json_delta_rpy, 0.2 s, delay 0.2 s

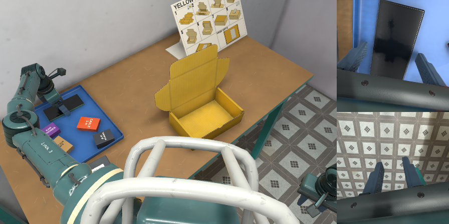R 430 -194 95, 2 0 -100, -2 100 0, 35. L 301 762 28, 19 -4 -98, -31 -95 -2, 91. Base. Camera -32 -23 879, 51 37 -78, 58 -82 -1

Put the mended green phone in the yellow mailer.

{"left": {"position": {"x": 0.6, "y": 0.1, "z": -1.9}}}
